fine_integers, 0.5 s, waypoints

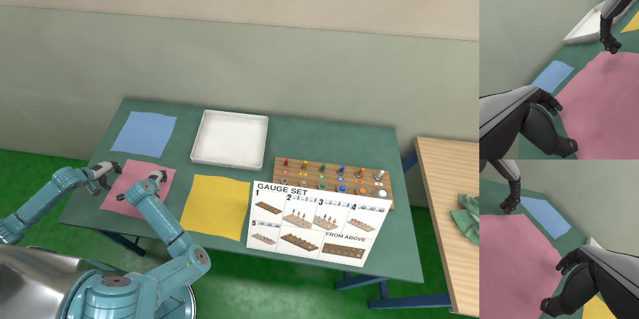R 464 -92 884, 1 1 -100, 100 6 1, 60, tips 15 9 124, 21 84 125, 4 85 125. L 475 114 883, 1 0 -100, -99 13 -1, 60, tips 15 -9 124, 22 -85 126, 4 -85 125. Base. Camera 81 -500 1834, 51 9 -86, 15 -99 -2
46442,-9159,88398,21466,22900,160,6008,1529,928,12423,2136,8418,12525,397,8454,12508,47515,11431,88339,-20625,23588,-133,6035,1498,-929,12449,2152,-8472,12561,411,-8455,12507,0,0,0

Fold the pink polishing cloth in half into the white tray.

45389,-8966,85695,22277,22114,157,6003,1535,955,12435,2141,8410,12529,392,8463,12494,47867,10990,85635,-20113,24040,-113,6072,1494,-888,12458,2156,-8506,12561,407,-8434,12504,-5,-15,0
